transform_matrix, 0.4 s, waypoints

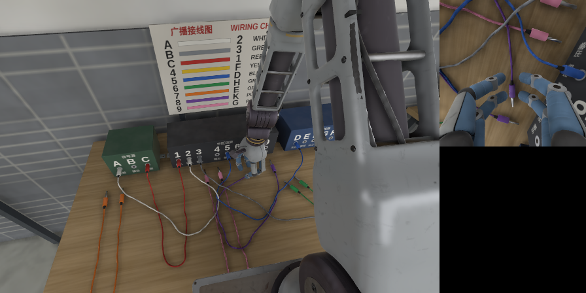R 669 -2 42, -2 5 -100, 93 37 0, 22, tips 19 -19 146, 18 19 145, -18 17 146, -18 -18 146. Base. Head -10 47. Camera 251 176 637, 68 -12 -73, -17 -99 0
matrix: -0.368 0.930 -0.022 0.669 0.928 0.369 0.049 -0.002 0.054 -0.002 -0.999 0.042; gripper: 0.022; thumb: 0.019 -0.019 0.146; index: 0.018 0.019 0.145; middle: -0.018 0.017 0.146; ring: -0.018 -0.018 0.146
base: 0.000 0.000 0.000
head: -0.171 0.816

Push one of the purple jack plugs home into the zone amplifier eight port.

matrix: -0.376 0.926 -0.014 0.670 0.925 0.377 0.048 -0.004 0.050 0.005 -0.999 0.011; gripper: 0.021; index: 0.018 0.019 0.147; middle: -0.018 0.019 0.146; ring: -0.018 -0.019 0.146
